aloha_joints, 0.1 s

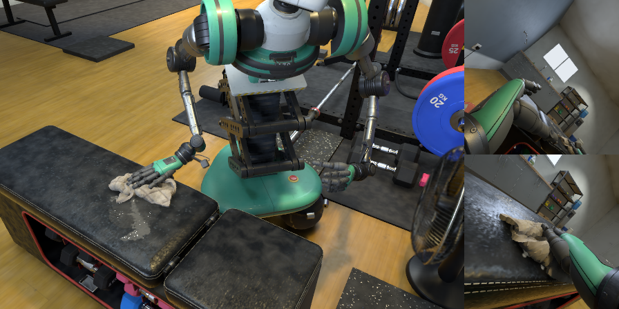R joints -36 15 2 114 -64 -63 121, 218 -446 427, 17 -41 -89, 29 -85 45, 30, tips 55 104 75, 27 144 97, 4 154 101, -18 146 96, -40 122 87. L joints 15 40 -39 85 -8 62 113, 389 76 568, -21 -96 17, -95 16 -29, 96, tips 15 12 123, 21 -106 124, 4 -106 125, -13 -107 122, -28 -104 102. Torso joints 57. Camera 1169 -402 1268, -78 19 -59, 23 97 1
[0.266, 0.698, -0.673, 1.485, -0.134, 1.088, 1.977, 1.00, 0.015, 0.012, 0.123, 0.021, -0.106, 0.124, 0.004, -0.106, 0.125, -0.013, -0.107, 0.122, -0.028, -0.104, 0.102, -0.627, 0.261, 0.037, 1.982, -1.123, -1.099, 2.111, 0.31, 0.055, 0.104, 0.075, 0.027, 0.144, 0.097, 0.004, 0.154, 0.101, -0.018, 0.146, 0.096, -0.040, 0.122, 0.087, 0.057]

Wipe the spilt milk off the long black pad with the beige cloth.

[0.267, 0.697, -0.673, 1.484, -0.134, 1.087, 1.977, 1.00, 0.015, 0.012, 0.123, 0.021, -0.106, 0.124, 0.004, -0.106, 0.125, -0.013, -0.107, 0.122, -0.028, -0.104, 0.102, -0.619, 0.259, 0.034, 1.972, -1.122, -1.097, 2.110, 0.31, 0.056, 0.104, 0.075, 0.027, 0.145, 0.095, 0.004, 0.153, 0.102, -0.018, 0.144, 0.097, -0.040, 0.123, 0.085, 0.057]
